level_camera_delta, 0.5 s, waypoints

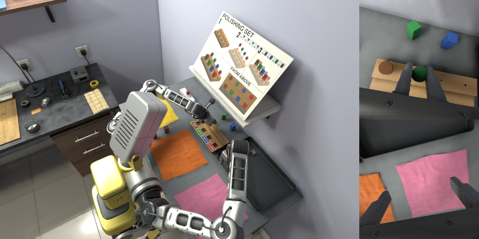R 217 913 431, 0 100 0, 48 0 -88, 110. L 193 1022 815, 53 80 29, 48 -1 -88, 24. Base. Camera 1881, 0 78 63, 100 1 0

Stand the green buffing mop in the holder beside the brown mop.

R500500500 L500515500500500500497 B500500500
